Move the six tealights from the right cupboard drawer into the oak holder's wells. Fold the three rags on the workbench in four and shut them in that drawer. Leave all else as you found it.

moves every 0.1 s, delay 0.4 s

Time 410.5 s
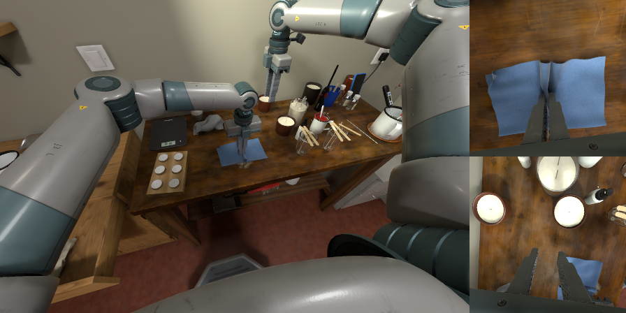C550 R537590406500600500525500403036e596518345 L508631364500600500596500528005e432547327 E486550

L499478498
L500485498
hold
L499496499
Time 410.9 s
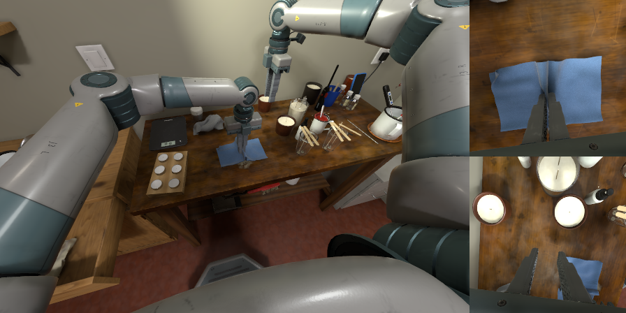C550 R537590406500600500525500403036e596518344 L507626364500600499596500528005e432545327 E486550

L499498499
hold
hold
L498482498
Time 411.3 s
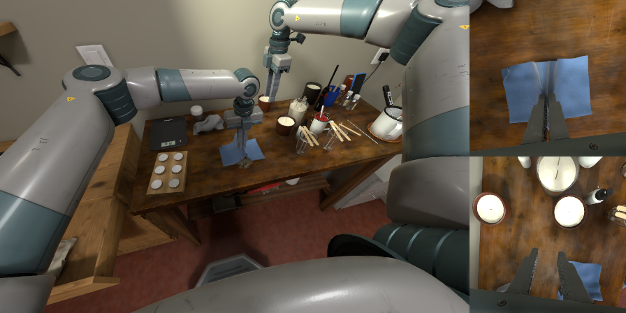C550 R537590406500600500525500403036e596518344 L507621363500600499596500528005e431542327 E486550

L497464497e500478498
L494450495
L491449491
L483452485500501500500
L476456480
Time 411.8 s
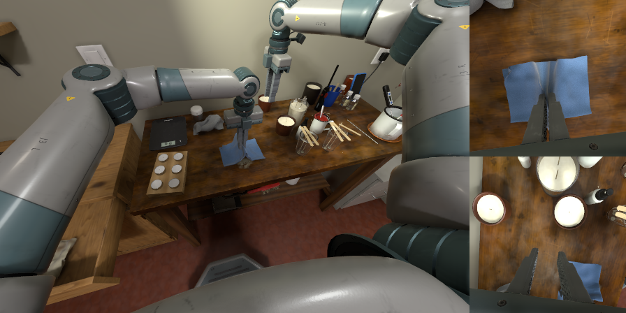C550 R537590406500600500525500403036e596518344 L507620363500600499596500528005e431541327 E486550

L467461475500502500500
L462467471500502500500
L457475468e455483485
L454484467e452488483
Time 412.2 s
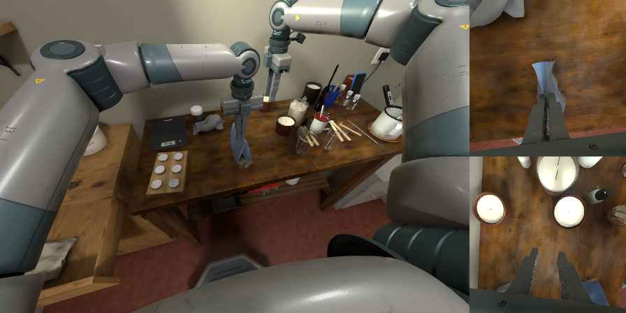C550 R537590406500600500525500403036e596518344 L505603361500600500596500528005e428531325 E486550

L451491466e450492481
L449497466
L448499465
L447499465
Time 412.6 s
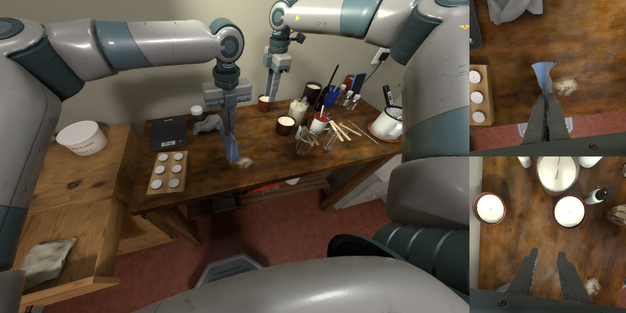C550 R537590406500600500525500403036e596518344 L493592353500600501597500526005e414523320 E486550

L447499465
L448499466
L448499466
L448499466e453504464
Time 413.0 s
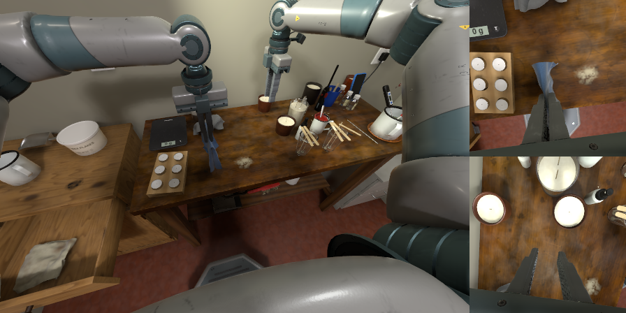C550 R537590406500600500525500403036e597518345 L477590342500600501597500525005e396521313 E486550

L448499465e453503460
L448500465
L448500465
L449501466
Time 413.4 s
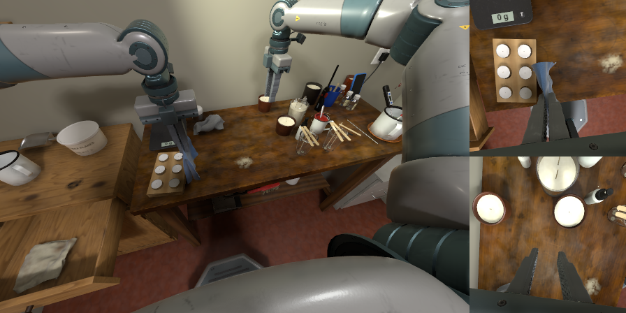C550 R537590406500600500525500403036e597518345 L459589331500600501597500525005e379522303 E486550

L449504467
L451507468
L451509468
L452510468
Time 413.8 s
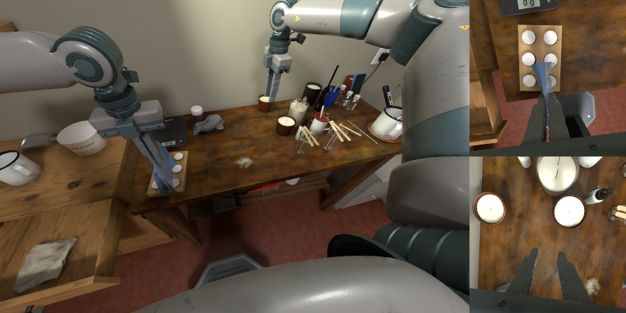C550 R537590406500600500525500403036e597518345 L442590320500600501597500525005e363524288 E486550

L452511468e472516443
L452512469
L452511469
L452511469
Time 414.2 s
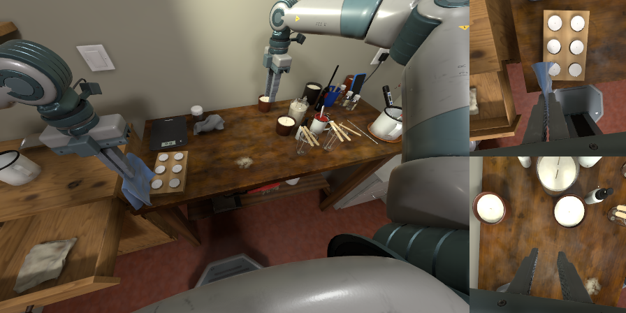C550 R537590406500600500525500403036e597518345 L425592309500600500597499525005e349528271 E486550

L452511469
L453512470
L455514470
L458518471
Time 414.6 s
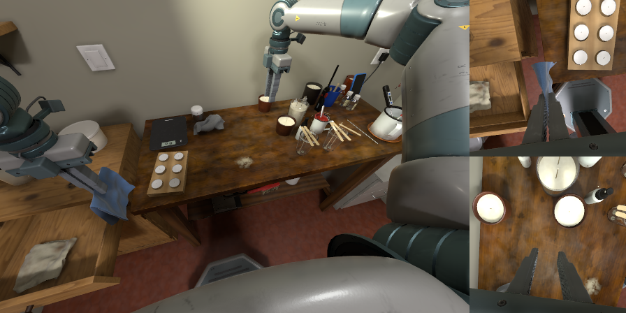C550 R537590406500600500525500403036e597518345 L409596299500600500597499525005e339534250 E486550

L466526475
L474534480
L483541484
L488543487
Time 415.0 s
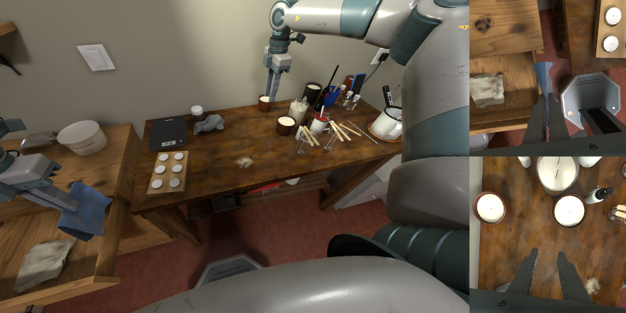C550 R537589407500600500525500403036e597518345 L393600289501600500597499525005e335542227 E486550

L493541490
L496537494
L499533496
L500530499
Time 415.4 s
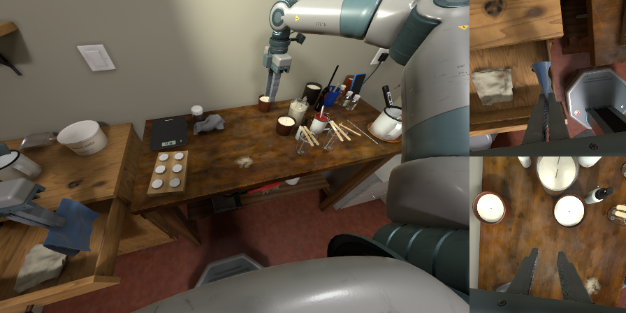C550 R537589407500600500525500403036e597518345 L382611282500600500597500525005e335548212 E486550

L501529499
L501526499
L501518499
L501509499
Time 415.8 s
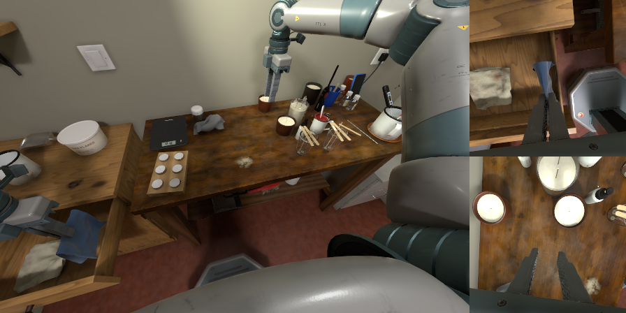C550 R537590407500600500525500403036e597518345 L380624280500600500597500525005e335551208 E486550

hold
hold
hold
hold
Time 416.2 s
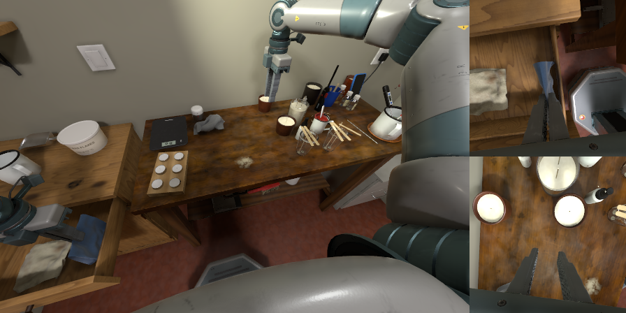C550 R537590407500600500525500403036e597518345 L380634279500600500597500525005e335552209 E486550

hold
L502499500
hold
hold
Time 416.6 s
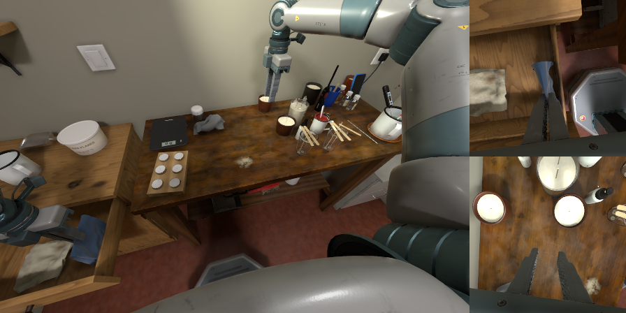C550 R537590407500600500525500403036e597518345 L380634279500600500597500525005e335552209 E486550

hold
hold
L501498499
hold
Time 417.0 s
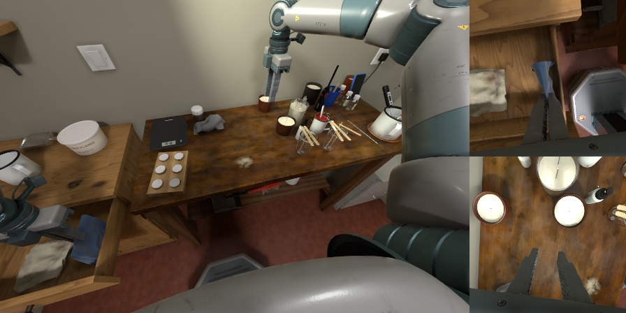C550 R537590407500600500525500403036e597518345 L380634280500600500597500525005e335552209 E486550

hold
hold
hold
hold
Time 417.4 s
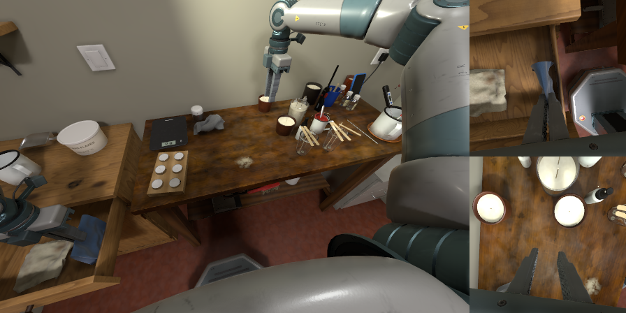C550 R537590407500600500525500403036e597518345 L381634280500600500597500525005e335552209 E486550

hold
hold
hold
L500507499501501498500
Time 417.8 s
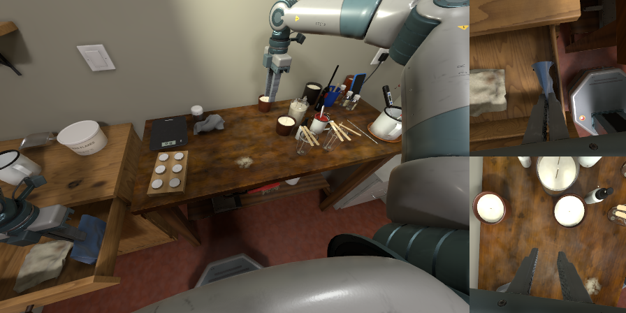C550 R537590407500600500525500403036e597518345 L381634280500600500597500525005e335552209 E486550

L499515499501501496500
L497522498501500494500
L496522498502500493500
L493521497503500491500
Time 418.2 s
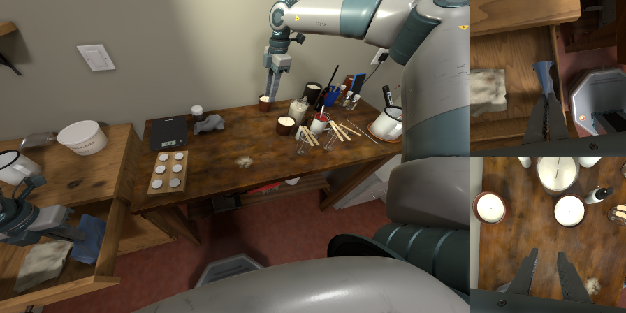C550 R537590407500600500525500403036e597518345 L381634280500600500597500525005e335552209 E486550

L490519496503500489500
L486518495504500487500
L483517495504500487500
L482516495504500487500
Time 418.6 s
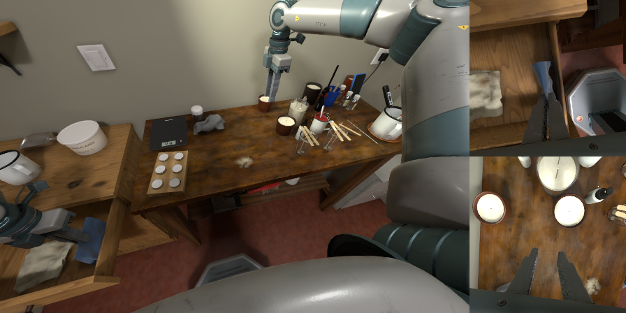C550 R537590407500600500525500403036e597518345 L380640279506600501597494525005e335553206 E486550

L480516495504500488500
L480515495504500488500
L479516494503499488500
L480515494503499488500
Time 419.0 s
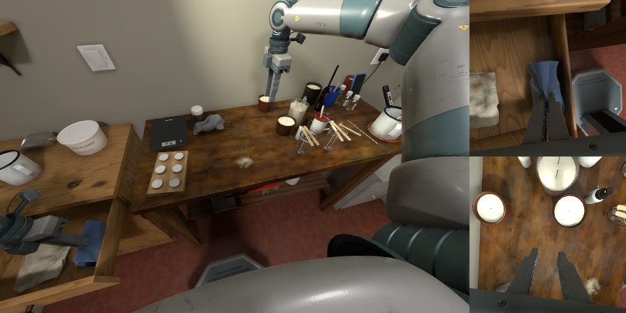C550 R537589407500600500525500403036e597518345 L375647278520598505595479524005e337553199 E486550

L480515494503500488500
L480515494504500488500
L481513495504500489500
L482512495
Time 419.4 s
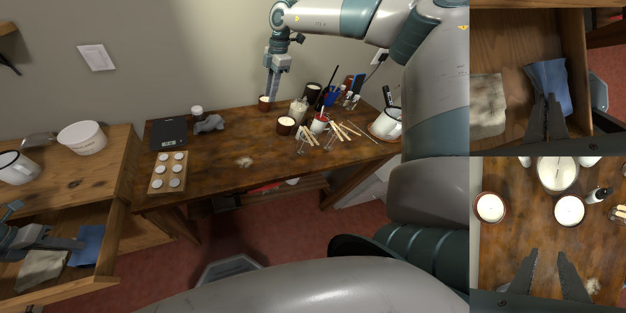C550 R537590407500600500525500403036e597518345 L369653276534594508591465523005e338552194 E486550

L484510495501500496495
L485508495
L487507495500500500500
L491505496
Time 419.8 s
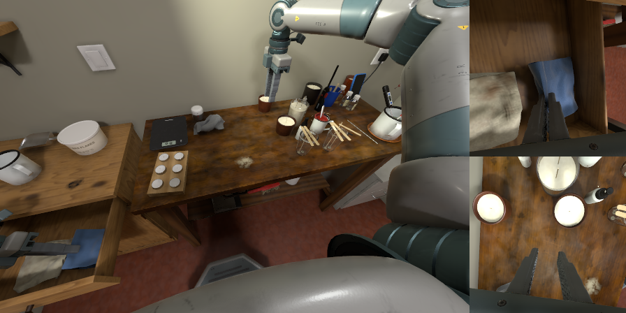C550 R537590407500600500525500403036e597518345 L362658275548587512584451522004e337553195 E486550

L496502498
hold
hold
hold
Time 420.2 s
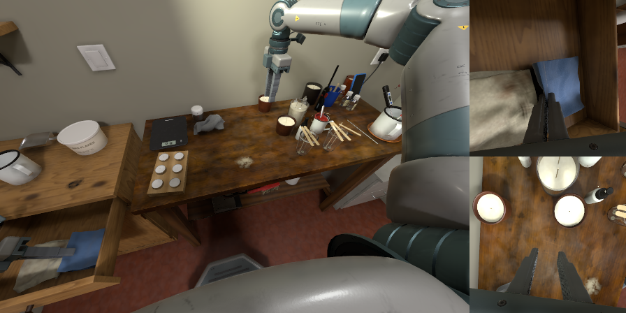C550 R537590407500600500525500403036e597518345 L356662273551585513582448521003e337554197 E486550

hold
L501498500500500500518
L500497499
L495495498
L489492496
L484490495
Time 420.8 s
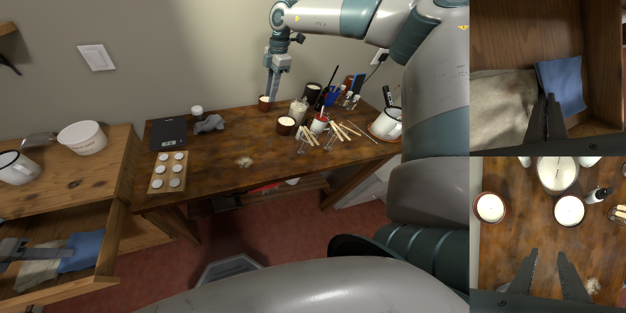C550 R537590407500600500525500403036e597518345 L355662273550586513583448521003e337554197 E486550

L483489495
L484487495
L486484496
L490477496499500504500
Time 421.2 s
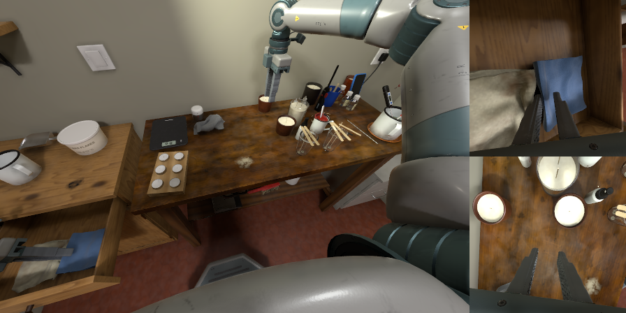C550 R537590407500600500525500403036e597518345 L353661273550585513583448521021e337554197 E486550

L495470498498500508500
L501463499497500511500
L504459501497500513500
L509458502497500514500
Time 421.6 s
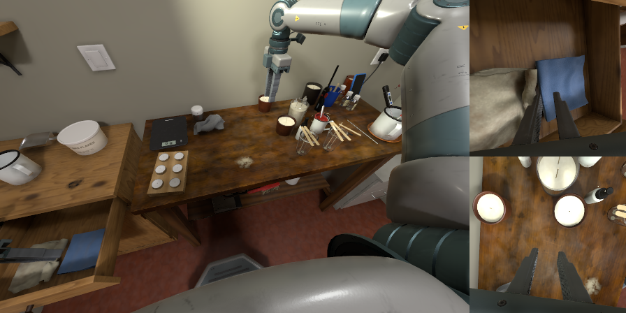C550 R537590407500600500525500403036e597518345 L347657271550585513583448521021e338553195 E486550

L512458504496500515500
L516459505496500516500
L518460506496500516500
L519460507496500516500
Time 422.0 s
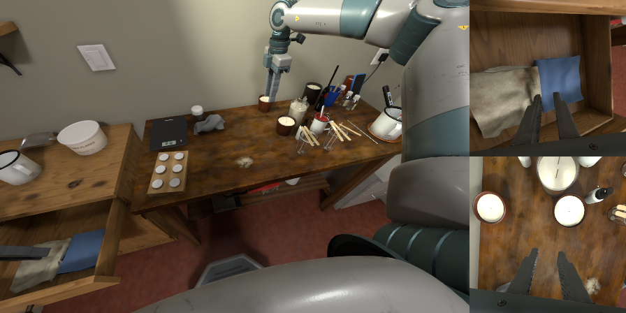C550 R537589407500600500525500403036e597518345 L346647271541591510588458523021e339550189 E486550

L519462507496500515500
R501499499 L514472505497500511500
hold
hold
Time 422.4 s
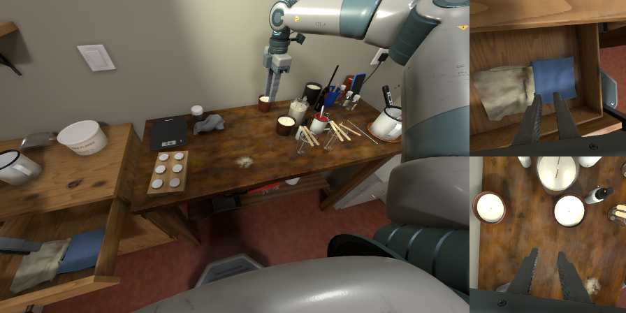C550 R537590407500600500525500403036e597518346 L351633272523597506594476524021e340548185 E486550

hold
L501499499
hold
L506491504500503501494
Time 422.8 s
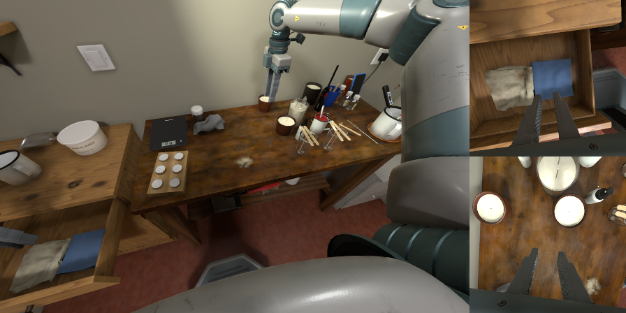C550 R537590407500600500525500403036e597518345 L355623274509600503596491525021e339548188 E486550

L514478512500507503500
L522466519499511504494
L527460523499513505500
L529459525499514505500
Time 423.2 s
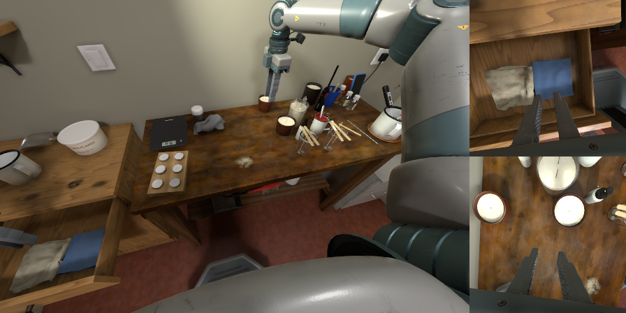C550 R537589407500600500525500403036e597518345 L355623274509600503596490525021e339548188 E486550

L529461526499514506500
Re498501501 L532468530500515505500e493497559
L536477536500517505500
L539485542501519504503
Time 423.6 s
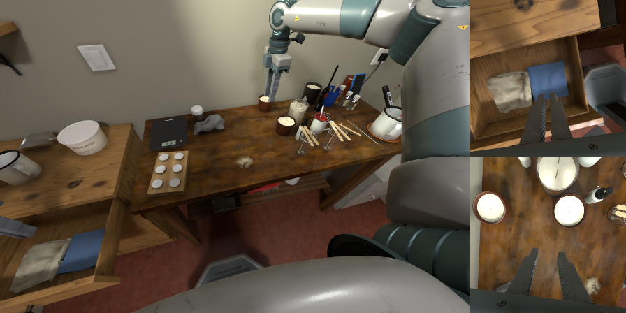C550 R537589407500600500525500403036e597518346 L361614280506600501599494515009e337549196 E486550

L542491546501520504503
L543495548501520503494
L544497549502520503500
L544497549502521503500e516496574
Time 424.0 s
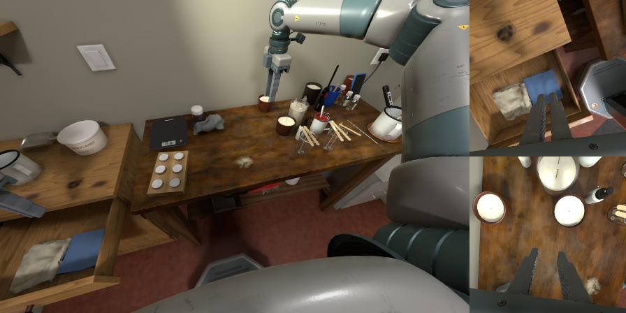C550 R537589407500600500525500403036e597518345 L371603290499600500600501498009e335548214 E486550

L545497549502521503500e519494571
L545497549502521503500e523494569
L545497549502521503500e527498568
L544497549502521503500e530497564
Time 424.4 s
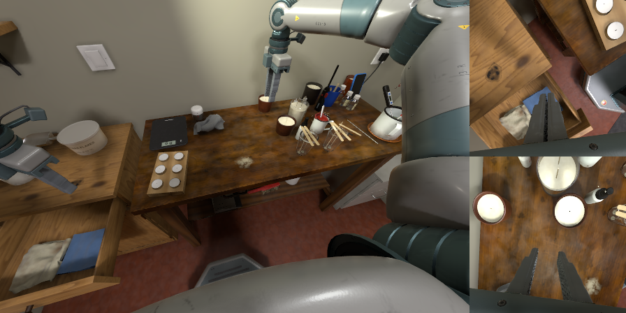C550 R537589407500600500525500403036e597518345 L383601304495600502597505477002e336548239 E486550

L544497550502520503500e533497562
L544499549502520503500
L543498550503520503500
L540502548503519503500
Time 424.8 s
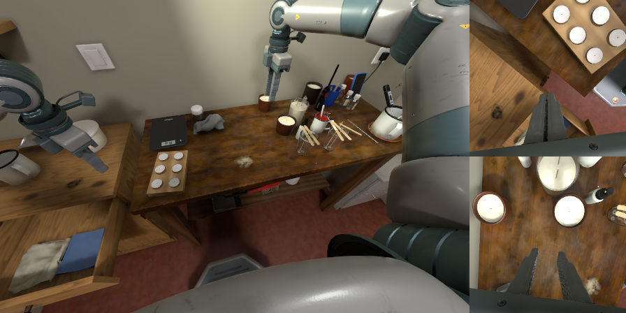C550 R537589406500600500525500403036e597518345 L400600323492600505587509452002e343545263 E486550

L536506547503517502500
L532511547503515502500
L529514546503514501500
L528516546504514501500
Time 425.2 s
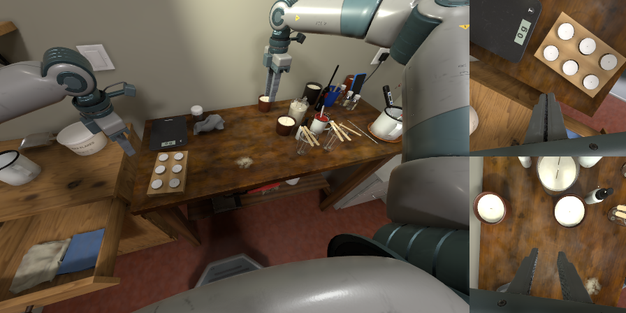C550 R537590406500600500525500403036e597518345 L414600340490599508573513433002e354545283 E486550

L527517546504514501500
L527517546504513501500
L527517546504513501500
L527517546504513501500e535506526
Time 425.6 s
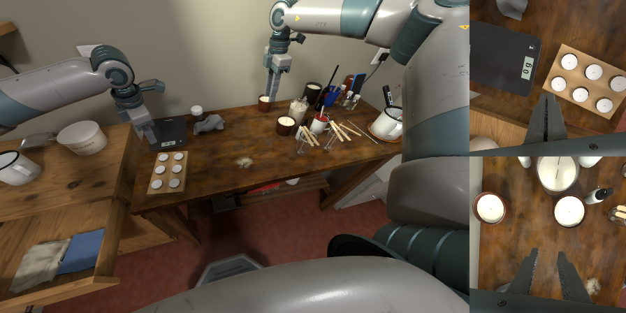C550 R537590406500600500525500403036e597518345 L426603356490599513558516420002e366546296 E486550

L526517546504513501500e535507524
L525517545504513502500
L524517543503513501500
L520520537503511501500
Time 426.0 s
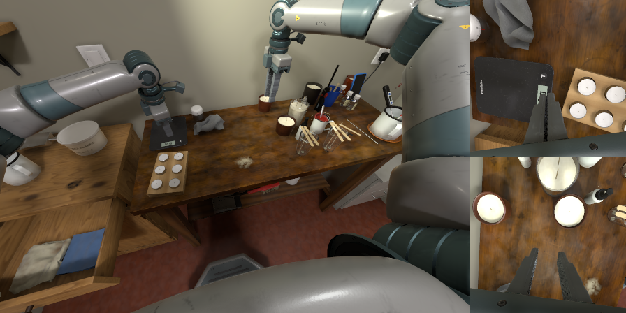C550 R537590406500600500525500403036e597518344 L435609372491598517545520413002e376550306 E486550

L515523528
L509526518502503500500
L505527512
L503524507
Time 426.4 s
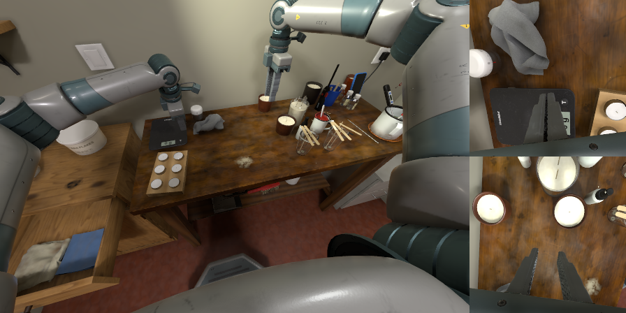C550 R537589406500600500525500403036e597518344 L444614388492597521531523408002e388551313 E486550

L502520504
L502514502
L502511500
L501507499
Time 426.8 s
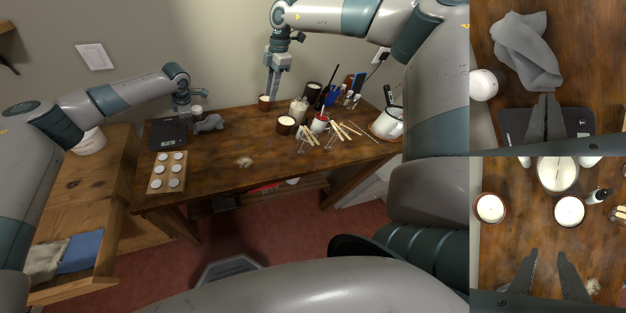C550 R537589406500600500525500403036e597518344 L449622396493597523525524406002e395556317 E486550

L500504499
hold
hold
hold
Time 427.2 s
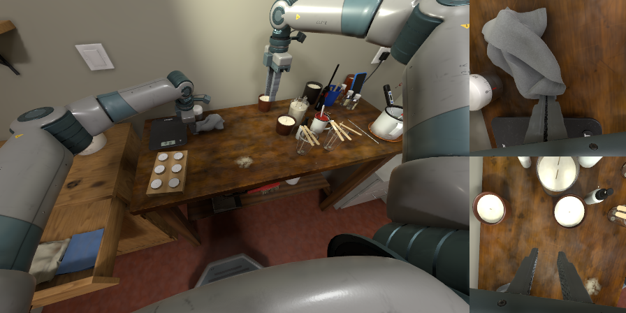C550 R537589406500600500525500403036e597518344 L450629397493597524525525406002e397560317 E486550

L502502493500495500500
L504502487500491500500
L506502481500487500500
L506502479500486500500
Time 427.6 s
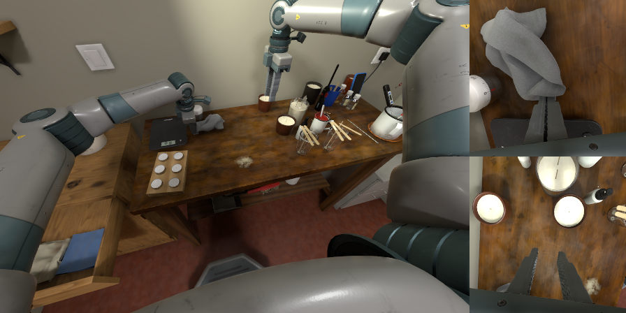C550 R537589406500600500525500403036e597518345 L450629398493597524525525406002e397560318 E486550

L507502478499486500500e503500501
L508502477499486500500
L510502475499487500500
L512502474500488500500
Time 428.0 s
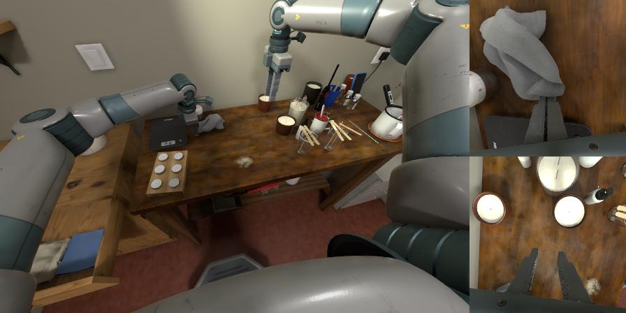C550 R537589406500600500525500403036e597518344 L451629394491597524534525409001e397561317 E486550

L514502472500489500500
L515502471499490500500
L516502470499490500500
L516502469499490500500
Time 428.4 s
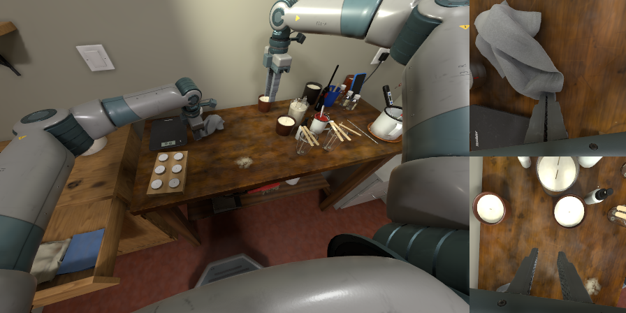C550 R537590406500600500525500403036e597518345 L454630387488597522548525416001e397561317 E486550

L516502469499490500500
L516502469499490500500
L516502469499490500500
L516502469499490500500e509504503
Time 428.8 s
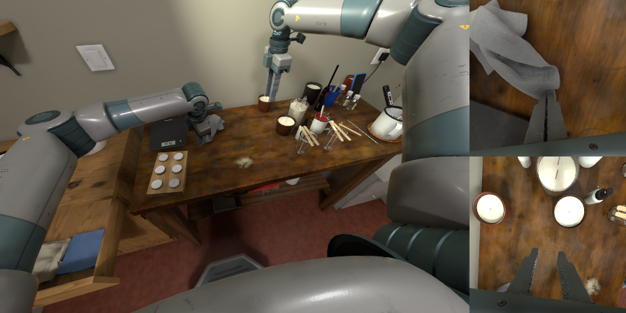C550 R537590406500600500525500403036e597518345 L459630378485597521557526422001e398562318 E486550

L516502469499490500500
L516502470499490500500
L516502470499490500500
L515502471499491500500e510500504
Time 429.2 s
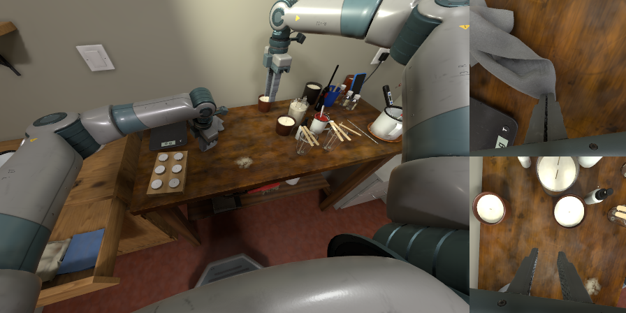C550 R537590406500600500525500403036e597518345 L465630369483597519566526429001e400564318 E486550

L511502478499494500500e507498503
Le504497502
hold
hold
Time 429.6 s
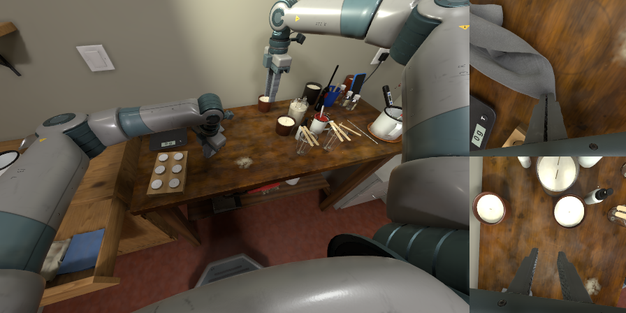C550 R537590406500600500525500403036e597518345 L470630361481597517573526436001e403565319 E486550

hold
hold
hold
hold
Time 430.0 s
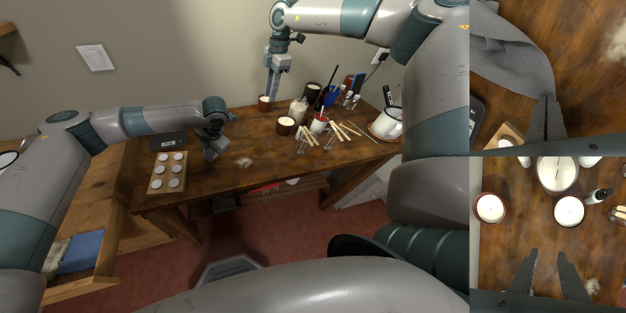C550 R537590406500600500525500403036e596518345 L473630356480597516576525440001e405564320 E486550

R493501499500493500500
R486502499500485500500
R480504500500479500500
R478504500500477500500
R478505500500477500500
R478505499500477500500
R478504500500477500500
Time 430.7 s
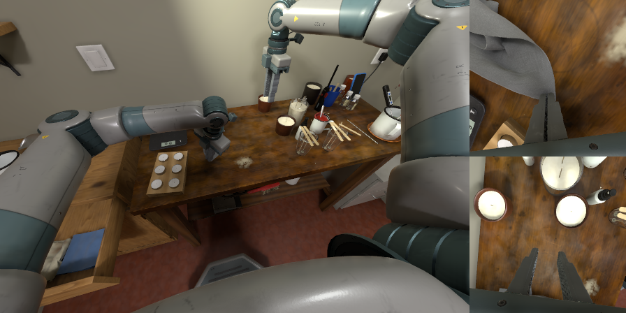C550 R536590406500600500529500404036e595519345 L473630356480597516576525440001e405563320 E486550

R478504500500477500500
R479504500500478500500
R479505500500478500500
R479504499501477500500
